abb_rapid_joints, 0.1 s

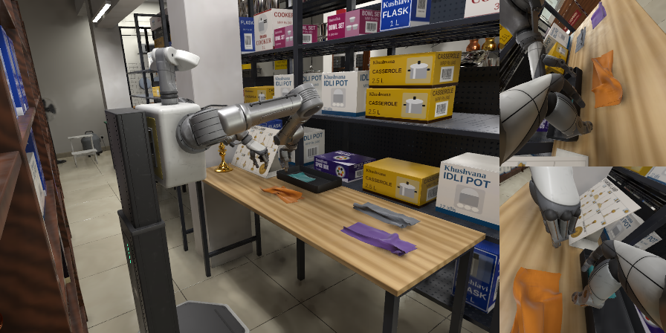R joints 97 29 -110 93 85 -18 27, 656 96 117, -5 3 -100, 44 90 1, 31, tips 13 18 134, 16 83 135, 7 47 80, -11 43 72. L joints 69 73 -93 127 42 -32 25, 584 201 117, 24 10 -97, -44 90 -1, 19, tips 14 -26 134, 17 -76 136, 7 -47 80, -11 -43 72. Torso joints 729. Base. Camera -339 -1153 597, 51 81 -28, 84 -54 -6
T_ROB_R: MoveAbsJ [97.4,29.3,-109.9,92.7,84.6,-18.0,27.4], vmax, fine, tool0;
T_ROB_R: g_MoveTo 31.2;
T_ROB_R: Set_thumb [13.2,17.8,133.9];
T_ROB_R: Set_index [16.5,83.3,135.2];
T_ROB_R: Set_middle [6.8,47.2,79.9];
T_ROB_R: Set_ring [-10.7,42.9,71.7];
T_ROB_L: MoveAbsJ [69.1,73.2,-92.6,126.5,41.7,-31.6,24.9], vmax, fine, tool0;
T_ROB_L: g_MoveTo 19.3;
T_ROB_L: Set_thumb [14.5,-25.8,134.4];
T_ROB_L: Set_index [16.7,-75.7,135.7];
T_ROB_L: Set_middle [6.7,-46.9,80.1];
T_ROB_L: Set_ring [-10.8,-43.2,71.5];
Set_torso [728.8];
Set_base [0.0,0.0,0.0];

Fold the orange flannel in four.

T_ROB_R: MoveAbsJ [94.1,34.1,-109.1,98.0,66.1,-21.0,48.0], vmax, fine, tool0;
T_ROB_R: g_MoveTo 31.1;
T_ROB_R: Set_thumb [13.5,17.6,133.9];
T_ROB_R: Set_index [16.5,83.4,135.2];
T_ROB_R: Set_middle [6.8,47.2,80.0];
T_ROB_R: Set_ring [-10.7,42.9,71.8];
T_ROB_L: MoveAbsJ [65.1,72.3,-88.4,127.7,37.5,-36.6,35.3], vmax, fine, tool0;
T_ROB_L: g_MoveTo 19.1;
T_ROB_L: Set_thumb [14.9,-25.8,134.5];
T_ROB_L: Set_index [16.6,-75.3,135.6];
T_ROB_L: Set_middle [6.6,-47.0,80.3];
T_ROB_L: Set_ring [-10.8,-43.6,70.8];
Set_base [0.1,-0.1,0.0];
